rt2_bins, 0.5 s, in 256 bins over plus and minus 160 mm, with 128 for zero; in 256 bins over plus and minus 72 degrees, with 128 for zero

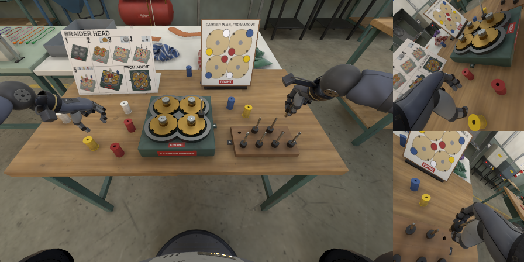R 556 -345 151, 1 0 -100, 97 -25 1, 18, tips 16 30 124, 24 64 125, 6 62 125, -10 42 57, -22 41 51. L 523 382 107, 0 0 -100, -79 62 0, 47, tips 15 -16 125, 24 -78 125, 7 -78 125, -10 -40 66, -21 -39 59. Base. Head 0 52. Camera 125 0 568, 62 0 -78, 0 -100 0

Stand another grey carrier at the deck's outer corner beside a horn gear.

0 163 208 142 128 128 138 248 128 128 128 128 128 128 128 128 128 127 128 128 128 129 128 128 128 128 128 128 128 130 128 128 128 128 128 128 128 128 128 128 128 128 128 128 128 128 128 128 128 128
